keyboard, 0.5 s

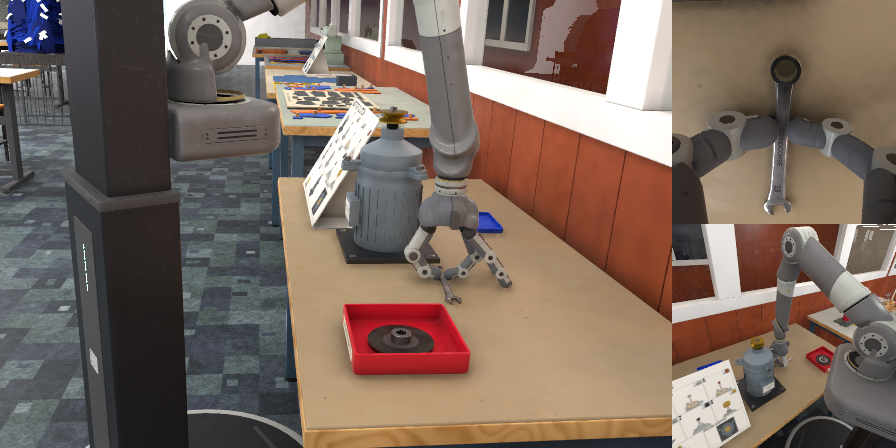R 229 483 1181, 1 100 0, 100 -1 4, 5, tips 0 -16 158, 30 116 164, 0 12 160, -30 116 164. Base. Camera 488, 1 31 95, 100 -4 0

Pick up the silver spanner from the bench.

> r26 x5 index 0 -4 1 middle 0 -1 -1 ring 0 -5 3
